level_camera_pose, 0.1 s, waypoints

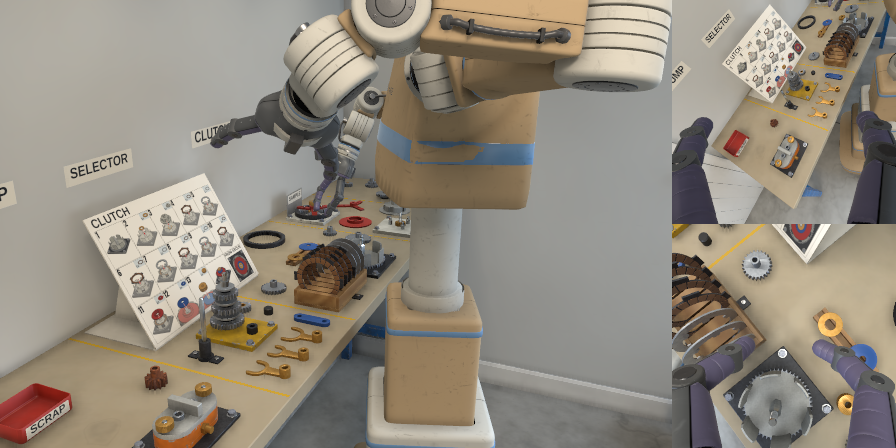R -36 479 1531, -40 88 -26, -43 6 90, 52, tips 0 -35 146, 0 34 146. L -77 168 758, -31 54 79, 94 32 15, 126, tips 0 75 146, 0 -74 147. Base. Camera 1511, 0 32 95, 100 0 0
R491620633460588474457506590052t500500500i500500500 L481542440469554579594532515126t500500500i500500500 B500500500

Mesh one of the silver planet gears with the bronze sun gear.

R473620608459587473446501584052 L481542439
